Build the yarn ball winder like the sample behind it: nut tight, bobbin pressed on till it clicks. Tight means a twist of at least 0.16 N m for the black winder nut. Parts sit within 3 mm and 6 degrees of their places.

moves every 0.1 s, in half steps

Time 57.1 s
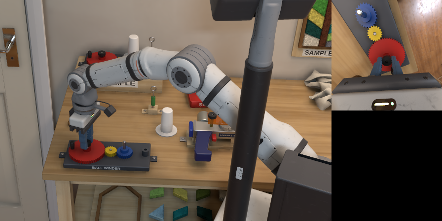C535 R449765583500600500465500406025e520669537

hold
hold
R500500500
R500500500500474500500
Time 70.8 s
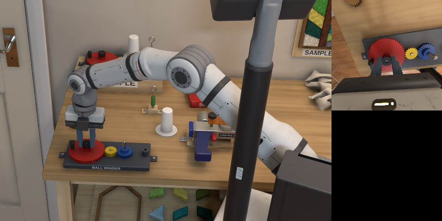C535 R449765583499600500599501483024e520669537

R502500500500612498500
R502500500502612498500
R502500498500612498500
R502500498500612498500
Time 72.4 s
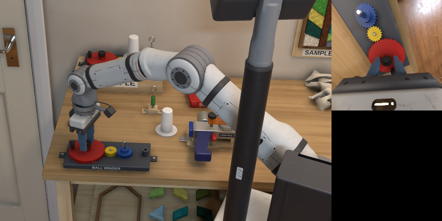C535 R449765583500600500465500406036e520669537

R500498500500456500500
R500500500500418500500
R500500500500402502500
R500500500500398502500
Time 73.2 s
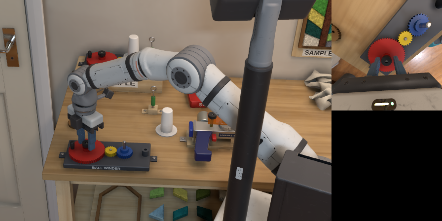C535 R449765583500600500580500439036e520669537

R500500500500398500500
R500498500500396500500
R500498500500396500500
R500500500498398500500
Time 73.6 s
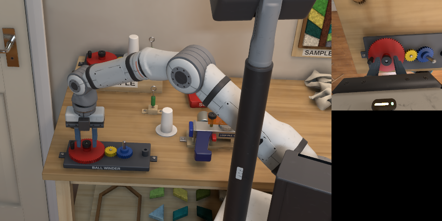C535 R449765583500600500600500503036e520669537

R500500500498398500500
R500500500500398502500
R500498500500398502500
R500500500500396500500
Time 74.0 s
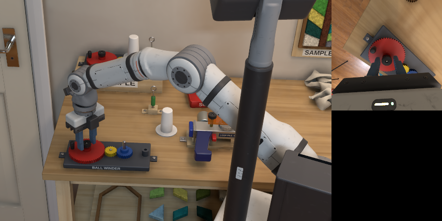C535 R449765583499600500563500578036e520669537

R500502500500396500500
R500500498500398500500
R502498500500398500500
R502498500500396500500
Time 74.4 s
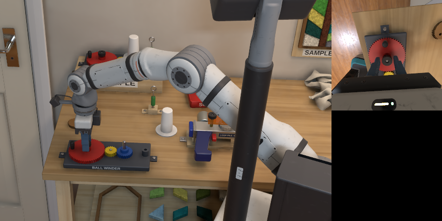C535 R449765583500600500491500600036e520669537

R500500500498396500500
R500500500498398500500
R500500500500398500500
R500498500500404500500
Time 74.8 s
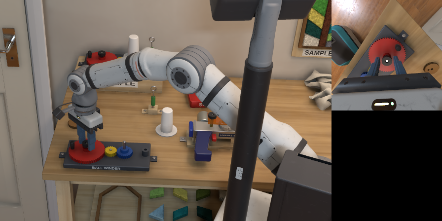C535 R449765583500600500424500565036e520669537

R500498500500440500500
R500500500500478500500
hold
R500500500500500500464
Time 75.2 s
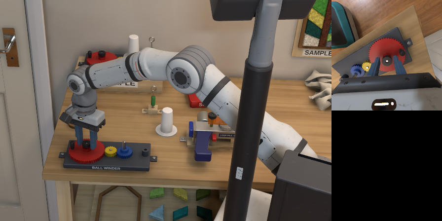C535 R449765583500600500409500542036e520669537

R500500500
hold
hold
hold
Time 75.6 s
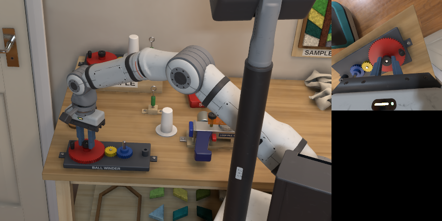C535 R449765583500600500409500542025e520670537

hold
R502498498500508500500
R502498498500548500500
R502500498500590500500
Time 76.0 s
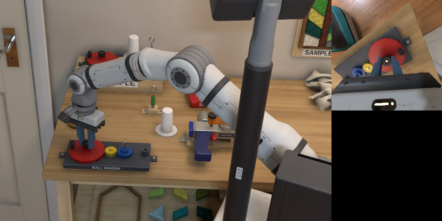C535 R449765583500600500416500555024e520669537

R502500498500608500500
R502500498502612500500
R502500498500614498500
R502500498500614498500
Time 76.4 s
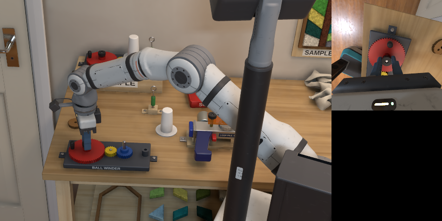C535 R449765583500600500483500598024e520669537

R502500498500614498500
R502500498500614498500
R502500498500612498500
R502500498500612498500
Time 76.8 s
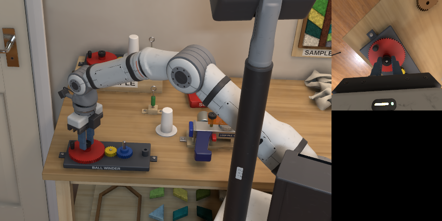C535 R449766583499600500561501579024e520669537

R502500498500614498500
R500500500500616498500
R500500500500616498500
R500500500500608500500
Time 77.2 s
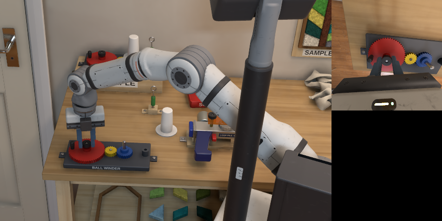C535 R449766583500600500600500507025e520669537

R502500500500568500500
hold
hold
hold
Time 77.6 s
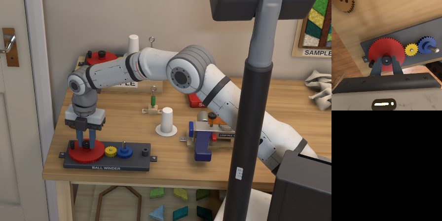C535 R449766583500600500598500479026e520669537

R502500500500502498510
hold
R500498500500502500500
R500498500
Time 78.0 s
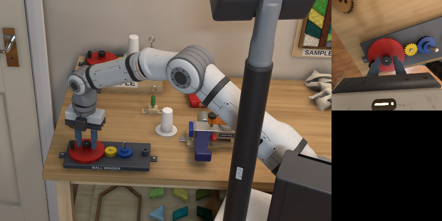C535 R449765583500600500597500478036e520669537

R500492500
R500480500
R509462511500490500500
R524448531500474500500
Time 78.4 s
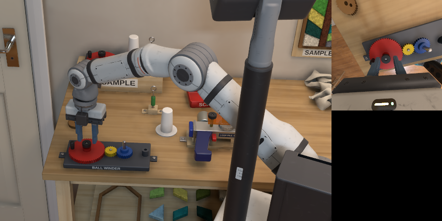C535 R450760585500600500599500483036e521667537

R541448554500458500506
R555458572500446500500
R564470583500440500500
R567474589500438500500
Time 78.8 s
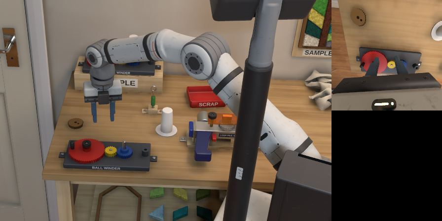C535 R463751600500600500597500523042e529663543

R567478589500438500500
R567482587500440500500
R567484587500440500500
R567484589500438500500
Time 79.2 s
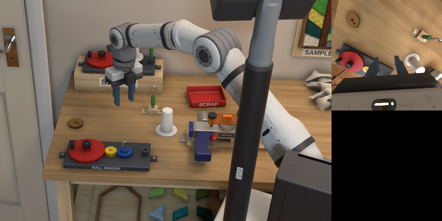C535 R478747620500600500577500564042e536664552

R569484590500438500500
R569486588500438500500
R566492585500440500500
R560496580500446500500
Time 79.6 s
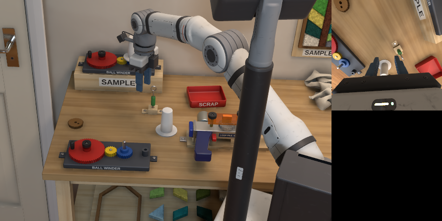C535 R492745638500600499541501591042e543669562

R548504563500456500500
R531510538502470500500
R516510518502484500500
hold
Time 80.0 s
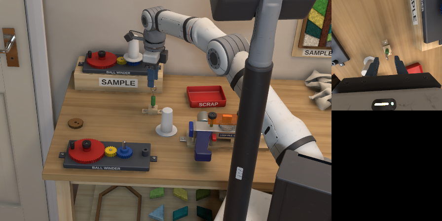C535 R498746646499600500523500597042e546675568

R500500502
hold
hold
R500512500
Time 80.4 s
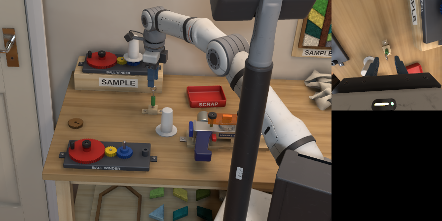C535 R498747646500600500523500597042e546675568

R500528498
R502546498
R502558498
R502566498
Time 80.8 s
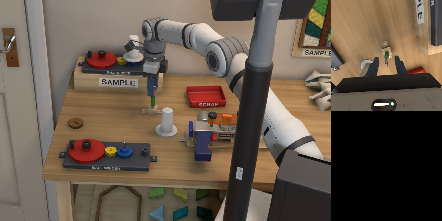C535 R499757646500600500523500597042e546677569

R500564498500498500500
R500550500
R500534500
R502516500
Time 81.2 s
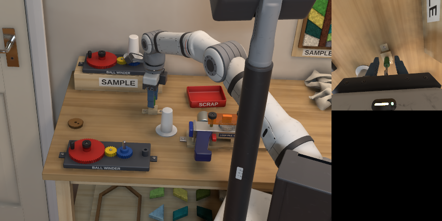C535 R499767646500600500522500597042e545682570

hold
R500500500
R500500500500500500460
R500500500500500500460
R500498500500500500460
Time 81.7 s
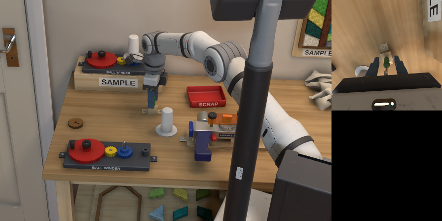C535 R499767646500600500522500597037e545682570

R500498500500500500463
hold
hold
hold
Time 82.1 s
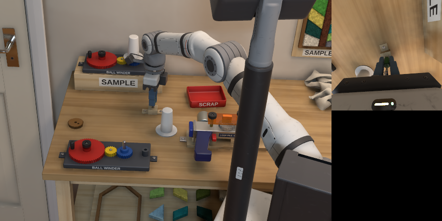C535 R499767646500600500522500597014e545682570

hold
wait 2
R500488498
R500474498
R498458500
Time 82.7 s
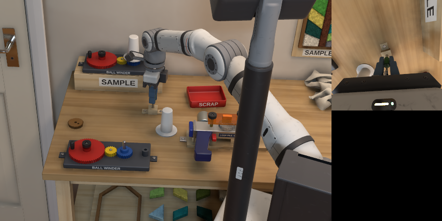C535 R499764646500600500522500597014e545680570

R499448494
R494448467
R490454436
R487466414
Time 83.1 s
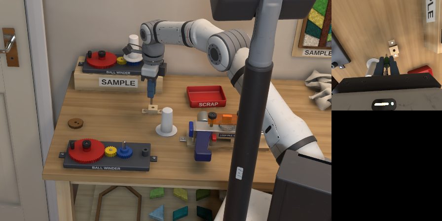C535 R497754637499600500522500597014e546670564

R487478401
R485486395
R483490395
R483492395498498498500
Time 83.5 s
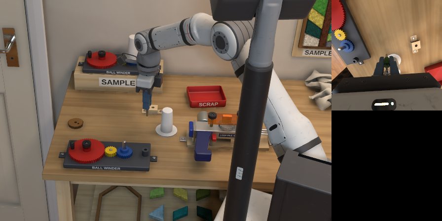C535 R494751614500600500522500597014e546654551

R485496395
R486502403
R487508418
R491514444
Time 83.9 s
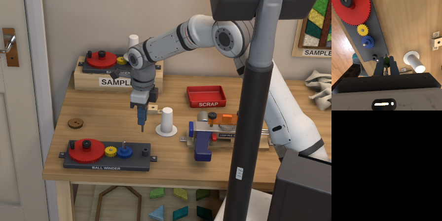C535 R491752595500600500522500598014e546645540

R496516469
R500510488
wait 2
R500498502
R500498500
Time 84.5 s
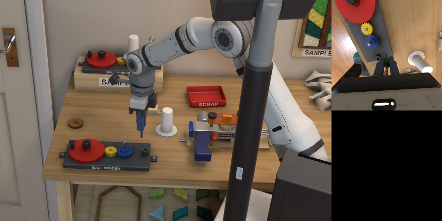C535 R490754592500600499522500598014e545645538

R503500492
R506502485
R510502471
R513504461
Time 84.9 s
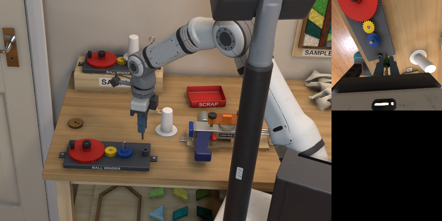C535 R491754589500600500522500598014e546643536

R513506461
R512508471
R506514485500500500500
R503516494
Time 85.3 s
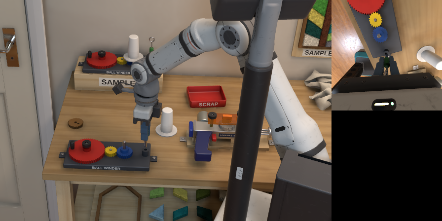C535 R494756582500600500522500598014e547641534

R500516500
R500514502
R500518500
R500522500
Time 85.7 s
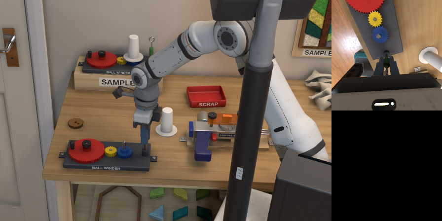C535 R494760582500600500522500598014e546642535

R500518500
R500512500
hold
R500502500
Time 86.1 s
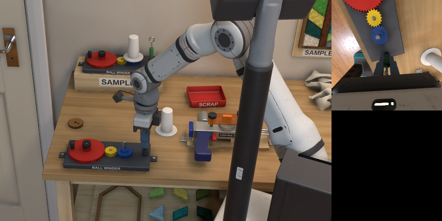C535 R494763582500600500521500598014e545643536

hold
hold
R500500500500500500516
hold
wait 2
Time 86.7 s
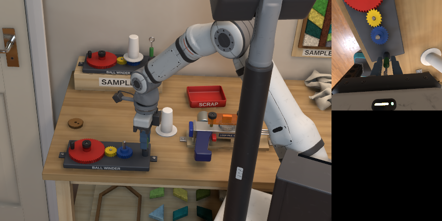C535 R494763582500600500521500598029e544643536

hold
hold
R500494500
R500484500
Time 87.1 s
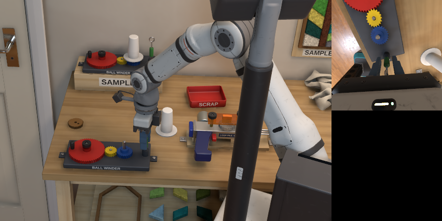C535 R494763582500600500521500598030e545643536

R500464500
R500440500
R502422502
R501408504500502500500
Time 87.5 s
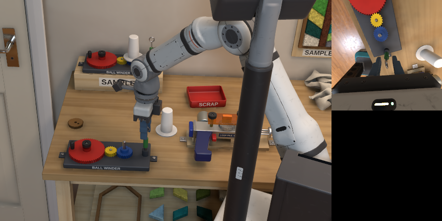C535 R494751582500600500521500598030e549639532

R511424526500510500500
R524460560500520500500
R538496584500526500532
R540516592500530500500
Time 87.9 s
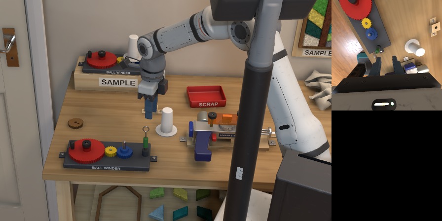C535 R499741593500600500534500594030e553637534

R539524590500530500500
R539530588500528500500
R536534581500526500500
R531534571502524500500
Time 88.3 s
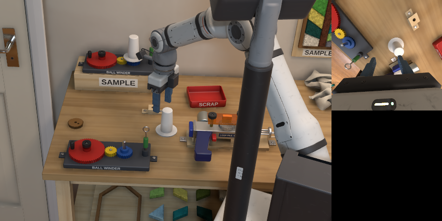C535 R507747612500600499553501585062e554645546

R524532551502518498500
R513526528502512498500
R505518511500506500500
hold
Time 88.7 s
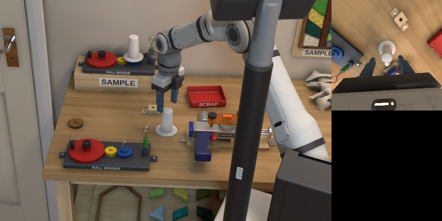C535 R510753620500600500561500579062e554649552

hold
hold
hold
hold
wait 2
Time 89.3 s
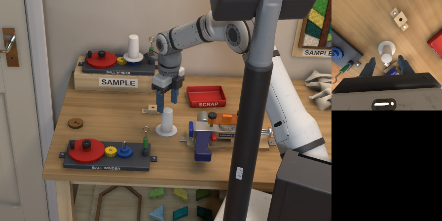C535 R510753620500600500561500579062e554649552

R500510500
R500524500
R500544500500502500500
R502554498
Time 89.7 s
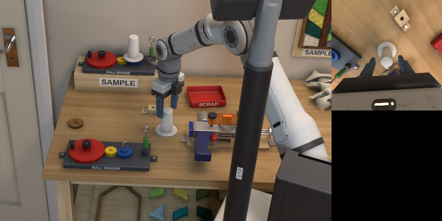C535 R510760620500600499562500578062e553652554

R502546498
R500530498
R500516500
hold
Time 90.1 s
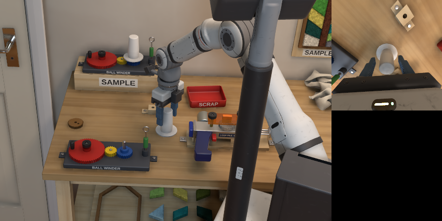C535 R511766620500600500562500578062e552655556

hold
R500498500500500500460
R500498500500500500460
R500500500500500500460
R500500498500500500460
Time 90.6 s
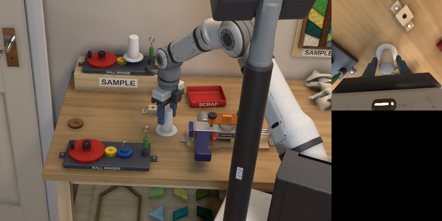C535 R511766620500600500562500578047e552655556

R500500498500500500460
R500498500500500500460
R500500500500500500490
R500500500500500500490
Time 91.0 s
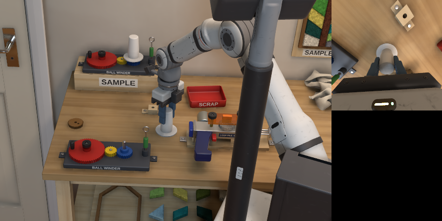C535 R511766620500600500562500578037e552655556

R500500500500500500490
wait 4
R500488500
R498476498
R487460488
R473448476
